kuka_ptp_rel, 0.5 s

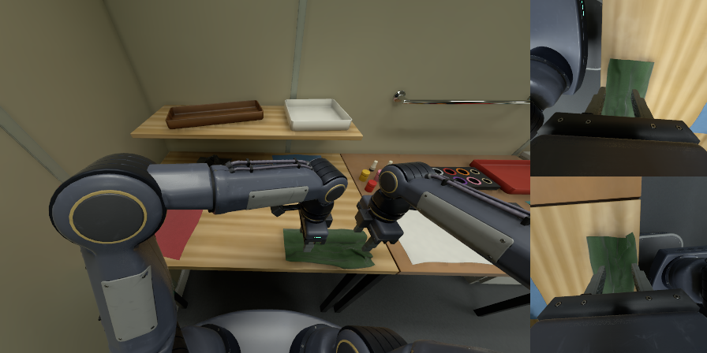R joints -1 -9 2 116 -20 75 -82, 305 -274 90, 0 0 -100, -100 0 0, 46. L joints -46 34 17 90 -19 76 -21, 304 -114 90, 0 0 -100, 100 0 0, 46. Torso joints 309. Base. Head 0 42. Camera 55 -1 549, 74 0 -67, 0 -100 0

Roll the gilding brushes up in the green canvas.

R: PTP_REL {A1 0.07, A2 -1.10, A3 -0.17, A4 0.70, A5 0.03, A6 0.29, A7 -0.37}
L: PTP_REL {A1 -0.23, A2 -0.61, A3 0.19, A4 0.89, A5 0.18, A6 -0.20, A7 0.49}
